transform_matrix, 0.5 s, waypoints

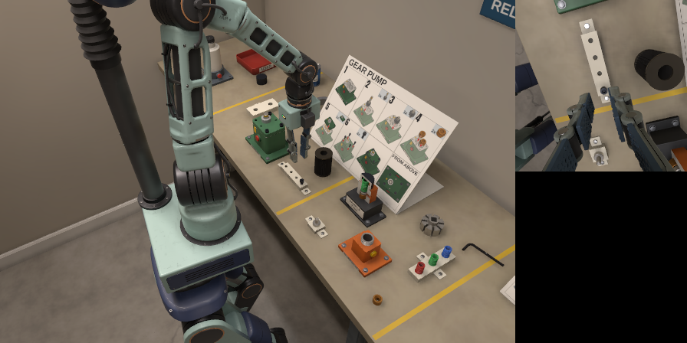R 339 149 990, 0 1 -100, 99 14 0, 23. Base. Camera -48 -648 1805, 22 67 -71, 93 -37 -6
matrix: -0.137 0.991 -0.001 0.339 0.990 0.137 0.006 0.149 0.006 0.000 -1.000 0.990; gripper: 0.023
base: 0.000 0.000 0.000

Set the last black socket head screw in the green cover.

matrix: -0.129 0.992 0.003 0.341 0.992 0.129 -0.001 0.137 -0.001 0.002 -1.000 0.905
